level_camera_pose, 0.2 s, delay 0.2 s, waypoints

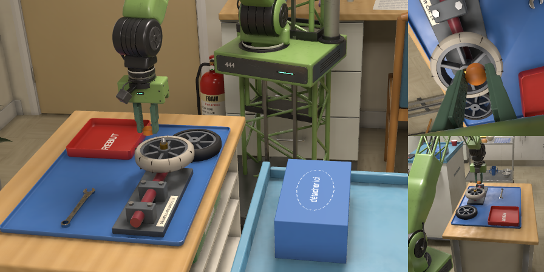R -180 709 1488, 0 100 1, -97 0 24, 27. Base. Camera 1600, -3 44 90, 100 6 0
R455677622500600501403500524027 B500500500

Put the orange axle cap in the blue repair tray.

R440690612500600500403500524001 B500501500
